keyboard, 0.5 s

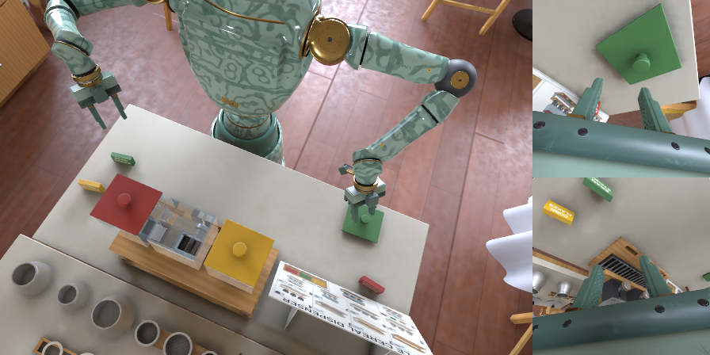R -365 891 585, 24 91 -34, 81 1 59, 50. L 374 1054 382, 19 91 -38, 91 -2 41, 50. Base. Camera 1153, 6 90 43, 100 -7 0

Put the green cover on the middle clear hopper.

L> d27 f35 w3 q1
